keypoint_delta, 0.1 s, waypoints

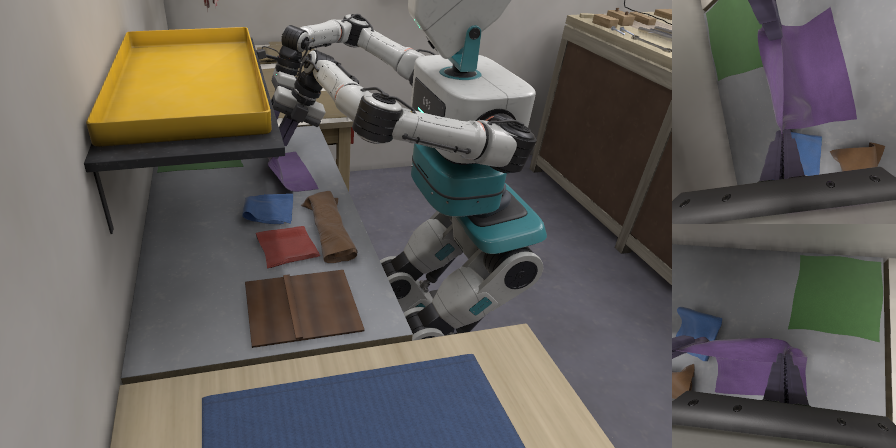R -185 637 1440, -30 94 -17, -21 11 97, 3. L -153 629 1261, -46 89 -2, 87 46 19, 2. Base. Camera 756, 1 56 83, 100 -1 0

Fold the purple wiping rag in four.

R490508496493499505495497497 L490509498489495497498498499 B500500500
